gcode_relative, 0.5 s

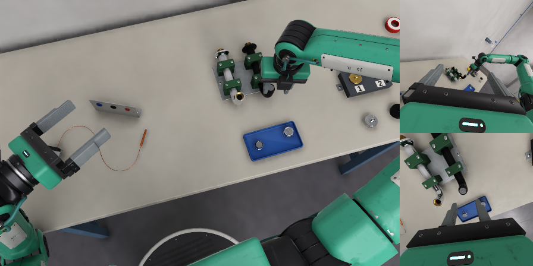R 467 -422 138, -1 0 -100, -41 -91 0, 44. L 446 31 388, 42 -91 -9, -83 -42 36, 110. Camera 153 -76 963, 31 -13 -94, -38 -92 0

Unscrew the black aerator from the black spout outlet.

T1 G91 G1 X23.1 Y-5.5 Z-30.9 A-0.2 B-0.2 C1.1 S44.0
T2 G91 G1 X0.3 Y-0.4 Z-0.1
